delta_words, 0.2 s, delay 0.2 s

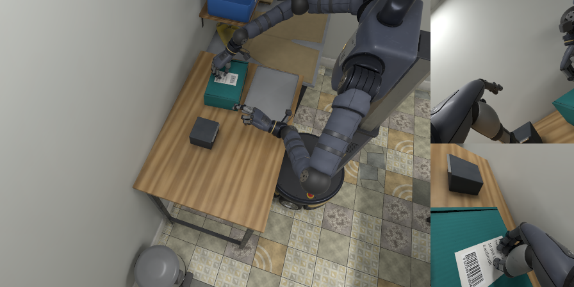R 20 1117 978, 2 100 1, -90 2 -44, 15, tips 15 31 125, 21 60 125, 4 61 125, -12 61 122, -27 63 109. L 101 1036 677, -80 50 34, 46 87 -19, 96, tips 15 12 123, 24 -106 124, 6 -106 125, -10 -40 66, -21 -39 60. Base. Camera 1217, -1 89 46, 100 1 0

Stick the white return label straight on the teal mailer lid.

R right 21 down 5 near 4 tipaway 1 tipright 2 open 2t501498501i500500500m500500500r500500500l500501500 L right 0t500500500i500500500m500500500r500500499l500500500 B500500500
